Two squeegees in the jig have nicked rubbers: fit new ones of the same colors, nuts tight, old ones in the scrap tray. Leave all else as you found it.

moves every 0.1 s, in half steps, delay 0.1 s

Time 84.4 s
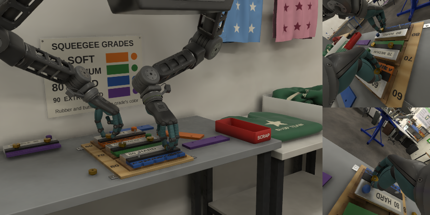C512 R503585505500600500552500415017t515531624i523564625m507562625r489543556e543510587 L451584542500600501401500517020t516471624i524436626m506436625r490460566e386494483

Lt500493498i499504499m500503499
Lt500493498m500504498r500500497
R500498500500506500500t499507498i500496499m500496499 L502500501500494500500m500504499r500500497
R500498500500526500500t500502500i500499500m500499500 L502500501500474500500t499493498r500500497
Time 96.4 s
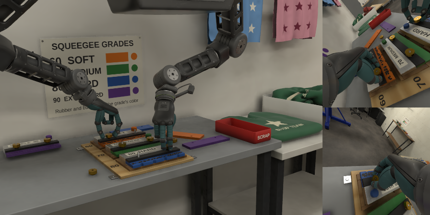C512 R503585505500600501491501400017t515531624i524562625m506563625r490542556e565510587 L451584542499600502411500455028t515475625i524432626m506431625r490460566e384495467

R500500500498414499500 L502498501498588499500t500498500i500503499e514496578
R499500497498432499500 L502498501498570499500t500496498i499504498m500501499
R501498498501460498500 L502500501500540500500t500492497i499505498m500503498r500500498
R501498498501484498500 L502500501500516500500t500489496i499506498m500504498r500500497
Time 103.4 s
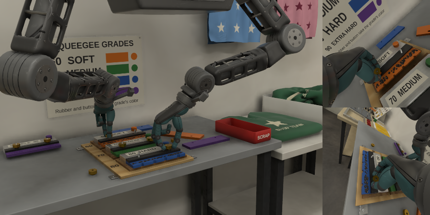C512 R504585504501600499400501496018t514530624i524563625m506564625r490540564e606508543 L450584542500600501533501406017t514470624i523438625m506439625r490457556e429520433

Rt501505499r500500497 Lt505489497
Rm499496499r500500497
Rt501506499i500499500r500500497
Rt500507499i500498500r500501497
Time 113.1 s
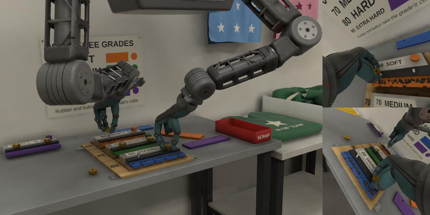C512 R503585504501600500416500554017t515531624i524563625m506562625r489543556e606505517 L451579542500600501582501443018t515470624i524437625m506437625r490457556e447525438

R500498500498394499500 L498496499500608500500t500492497m500504498
R500498500498396499500 L500498500500604500500t500491497i500504498m500505498
R500500500498402499500e442512659 L499498502501598498500t500490497
R500500500497406501500 L500500500499594497500i499505499
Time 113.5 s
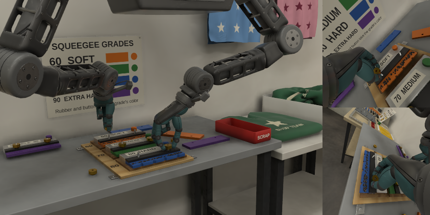C512 R503585504501600501403501477017t516531624i524563625m506561625r489543556e605509547 L451577542499600501515501401017t515469624i524437625m506437625r490457556e419517435

R500500500498406499500t499510497 L498500499499594497500
R502500501498406499500 L499500502499594497500t500491498
R500500500498406499500 L497500501501594498500
R499500502498406499500 L499500502501594498500
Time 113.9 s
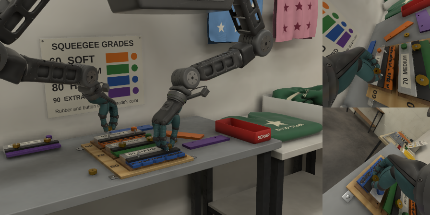C512 R503585504500600501436500423017t514531624i524563625m506562625r489543556e588510573 L451577542499600501452500412017t515469624i523437625m506437625r490457556e397506444

R500500500499404497500 L499500502498594499500
R499500502499404497500e374496550 L498498503498594499500
R499500502499402497500 L501498503498598499500
R502500501499398497500 L503500499499604497500
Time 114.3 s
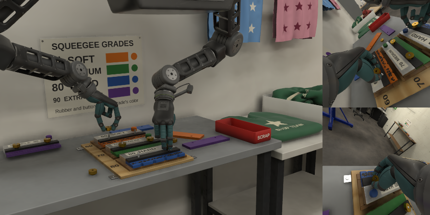C512 R503585505500600500495500400017t514531624i524563625m506562625r489543556e565508588 L451577542499600501409500459017t515469624i523437625m506437625r490457556e385496462

R500500500501408498500 L503498502499592497500
R500500500501426498500 L501498503498572499500
R501498498500456500500 L503500499498544499500
R500494500498480499500t503510498 L502500501500520500500
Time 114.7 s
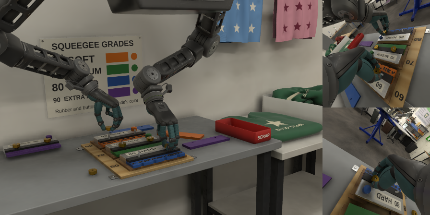C512 R503585505500600500551500414017t513531624i524563625m506562625r489543556e543508590 L451577542500600501401500516017t515469624i523437625m506437625r490457556e386496477

R502490501
R500484500
R500478500
R500476500
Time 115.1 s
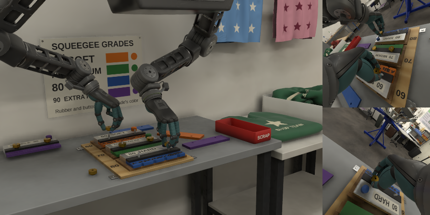C512 R503582505500600500555500416017t515531624i524563625m506562625r489543556e540507590 L451577542500600501402500520017t515469624i523437625m506437625r490457556e386496479

R500480500 L500500500
R500486500
R500492500
hold
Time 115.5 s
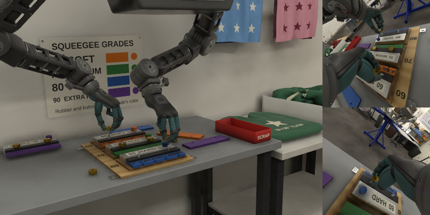C512 R503579505500600500555500416017t515530624i524563625m506562625r489543556e540506591 L451577542500600501402500520017t515469624i523437625m506437625r490457556e386496479

hold
Rt500511497m500497499
hold
hold
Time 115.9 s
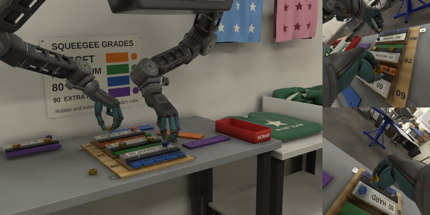C512 R503578505500600500555500416017t514531624i524563625m506562625r489543556e540506591 L451577542500600501402500520017t515469624i523437625m506437625r490457556e386496479

hold
R499500497
L499502497
hold
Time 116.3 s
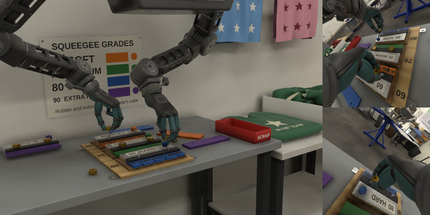C512 R503579505500600500555500416017t513531624i524563625m507562625r489543556e540506591 L451577542500600501402500520017t515469624i523437625m506437625r490457556e386496479

hold
hold
R503500502500508500500 L497498498500492500500
R509500505500520500500t503510497i499493498 L491498495500482500500
R522500511500546500500 L480500486500456500500
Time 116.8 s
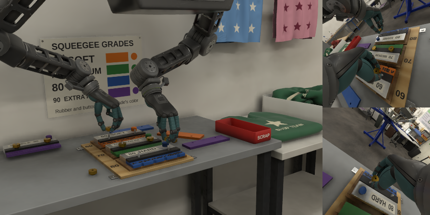C512 R503579505500600500553500415017t513531624i524563625m507562625r489543556e540506591 L451578542500600501402500518017t515469624i523437625m506437625r490457556e386496478

R532500517500570500500 L468502479500430500500
R541500520500590500500 L459502468500408500500
R544500520500600500500 L456500469500400500500
R543500521500598500500 L458500470500404500500
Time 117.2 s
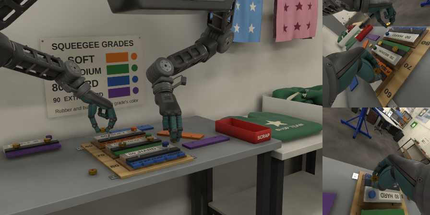C512 R509579508500600500513500401017t515531624i524563625m507562625r489543556e561504593 L445578538500600501403500475017t515469624i523437625m506437625r490457556e383493463

R541500520500590500500 L461500472500410500500
R537500520502584501500 L463500473500414500500
R536500517502584501500 L463500473501414498500
R538500518502584501500 L463500473501416498500
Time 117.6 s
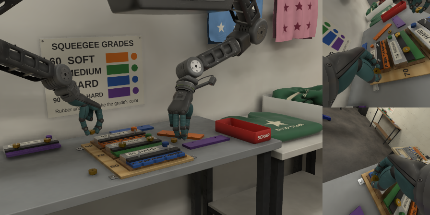C512 R516579511501600500457500410017t515531624i524563625m507562625r489543556e591497587 L438578533499600501431500427017t515469624i523437625m506437625r490457556e383489443

R538500518500580500500 L464500474500418500500
R534500518502578501500 L463500476499420502500
R531500519502576501500 L464502478499424502500
R532502517502578501500 L467504480499430502500
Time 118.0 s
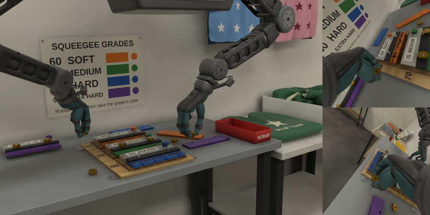C512 R524578516501600500412501453017t515531624i524563625m507562625r489543556e611489574 L430577527500600501488501401017t515469624i523437625m506437625r490457556e392491428

R534502518502578501500e545474436 L469506481499436502500
R528510515502568501500 L479520485499450502500
R521520512502552501500 L487542490499470502500
R511540509502532501500 L495558497
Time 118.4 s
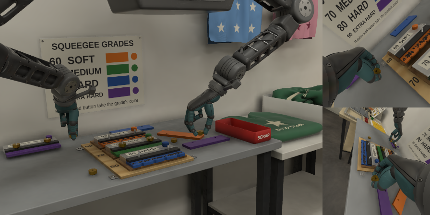C512 R531579519501600500400501502017t515531624i524563625m507562625r489543556e620483562 L424579523500600501531501405017t515469624i523437625m506437625r490457556e401496420

R507560504502516501500 L498564499502496501500
R502564501 L500554500
R498552499 L500536500500500500500
R497534501t500510497 L499518502
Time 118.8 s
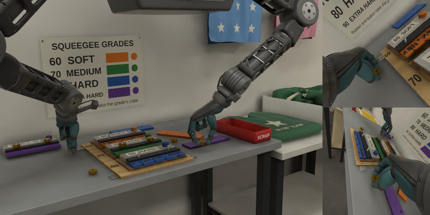C512 R532589520500600500401500517017t515531624i524563625m507562625r489543556e620488555 L423591523499600501536501407017t515469624i523437625m506437625r490457556e407502421

R499520502i499494498 L499508502t501492498
R502510501t500504499i499497499m500499500 L501506498t500496499i500502499m500502499
Rt501499500i500501500m500501500 Lt500501500i500499500m500499500
Rt501497500i500503500m500503500 Lt500503500i500497500m500497500
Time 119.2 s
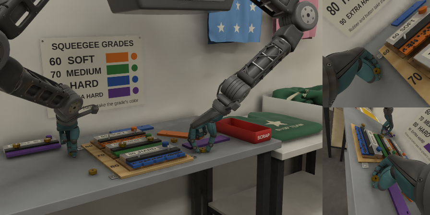C512 R532594520500600500401500517017t514531624i524563625m507562625r489543556e619490553 L423593523499600501536501407018t515470624i523437625m506437625r490457556e408503422

Rt501495500i500505500m500504500 L501502498t500505500i500496500m500496500
Rt501493500i500507500m500507500r500499503 Lt500507500i500494500m500495500r500501503
Rt501492501i500506500m500507500r501498506 Lt500508500r500501505
Rt501493501i500505500m500506500r501497507 Lt500507500r500501505
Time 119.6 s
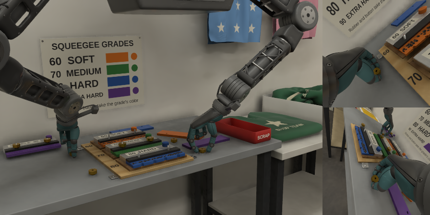C512 R532594520500600500401500517026t515526624i524568625m507567625r489543556e619491553 L423593523500600501536501407026t515473624i523432625m506432625r490457556e408503422

Rm500502500r500499506 Lt500505501r500501505
R501498498i500499500m500499500r500500504 L500498500i500498500r500501505
R501494498 L500494500t501500500i500499500r500502504
R501472498t500499500 L500472500t501493499i500502500m500502500r500501501e484486500
